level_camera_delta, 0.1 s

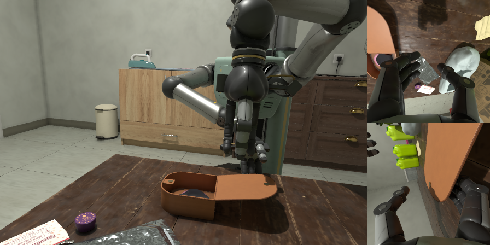R 221 278 606, -2 31 -95, 2 95 31, 84, tips 0 -52 145, 23 50 147, 0 50 147, -23 50 147. L 108 140 408, -6 98 -20, -19 -21 -96, 36, tips 0 28 145, 23 -26 146, 0 -26 147, -23 -26 147. Camera 379, 1 23 97, 100 -3 0

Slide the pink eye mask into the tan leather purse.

R500501500500500500501t500500500i500501500m500501500r500501500 L499501502500500500499t500499500i500500500m500500500r500500500
